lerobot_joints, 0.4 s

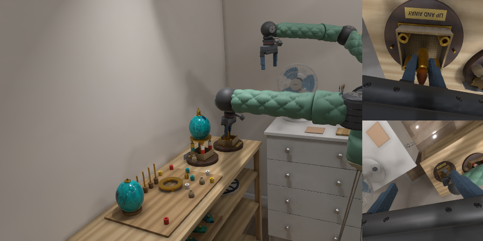R joints 119 40 -95 102 -66 98 -117, 726 -145 1329, 0 0 -100, 0 100 0, 110. L joints 93 17 -110 74 88 -68 68, 946 3 906, 17 3 -99, -16 99 0, 23. Torso joints 702. Base. Camera -373 1497 1644, 73 -62 -30, -67 -74 -9
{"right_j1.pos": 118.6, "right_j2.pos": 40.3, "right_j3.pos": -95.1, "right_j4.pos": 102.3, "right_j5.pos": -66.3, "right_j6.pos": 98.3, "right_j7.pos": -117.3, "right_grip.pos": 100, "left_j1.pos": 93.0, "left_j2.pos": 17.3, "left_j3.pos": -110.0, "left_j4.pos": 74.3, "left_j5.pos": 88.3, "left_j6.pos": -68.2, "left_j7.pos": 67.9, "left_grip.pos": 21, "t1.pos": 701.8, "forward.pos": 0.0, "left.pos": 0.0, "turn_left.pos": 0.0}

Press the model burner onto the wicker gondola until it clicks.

{"right_j1.pos": 118.6, "right_j2.pos": 40.3, "right_j3.pos": -95.1, "right_j4.pos": 102.3, "right_j5.pos": -66.4, "right_j6.pos": 98.3, "right_j7.pos": -117.3, "right_grip.pos": 100, "left_j1.pos": 92.2, "left_j2.pos": 17.1, "left_j3.pos": -110.1, "left_j4.pos": 74.0, "left_j5.pos": 87.7, "left_j6.pos": -67.6, "left_j7.pos": 68.1, "left_grip.pos": 0, "t1.pos": 701.8, "forward.pos": -0.1, "left.pos": 0.1, "turn_left.pos": 0.0}
